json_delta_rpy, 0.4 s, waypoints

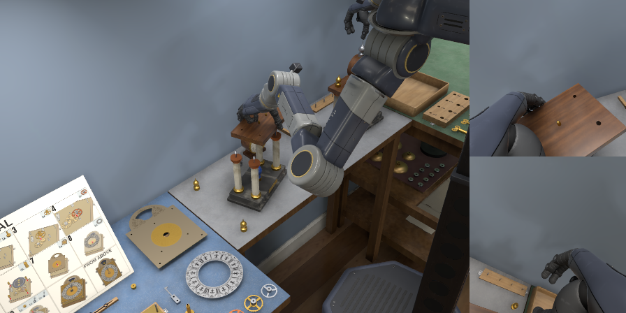R 416 -364 1133, 0 0 -100, 93 -35 0, 42, tips 14 18 124, 24 75 125, 6 75 125, -10 40 66, -22 39 59. L 470 136 1045, 0 -25 -97, -100 1 0, 96, tips 19 8 124, 21 -111 122, 4 -108 125, -13 -106 120, -21 -38 54. Base. Camera -210 1108 1889, 49 -60 -63, -80 -59 -7

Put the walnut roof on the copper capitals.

{"right": {"position": {"x": 0.1, "y": 0.2, "z": 0.1}, "thumb": {"thumb_x": 0.1, "thumb_y": -0.1, "thumb_z": 0.0}, "index": {"index_x": 0.0, "index_y": 0.1, "index_z": 0.0}, "middle": {"middle_x": 0.0, "middle_y": 0.1, "middle_z": 0.0}, "ring": {"ring_x": -0.1, "ring_y": 0.2, "ring_z": -0.4}, "little": {"little_x": 0.1, "little_y": 0.0, "little_z": 0.0}}, "left": {"position": {"x": -11.0, "y": 51.9, "z": -11.0}, "rotation": {"roll": 0.0, "pitch": -0.1, "yaw": 1.5}, "grip": 0.90, "thumb": {"thumb_x": -1.3, "thumb_y": -28.8, "thumb_z": 2.1}, "index": {"index_x": 0.1, "index_y": 11.9, "index_z": 3.8}, "middle": {"middle_x": 0.5, "middle_y": 13.0, "middle_z": 1.5}, "ring": {"ring_x": 0.9, "ring_y": 5.8, "ring_z": 1.2}, "little": {"little_x": -0.1, "little_y": 0.6, "little_z": 0.5}}, "base": {"forward": 0.0, "left": 0.1, "turn_left": 0.0}}
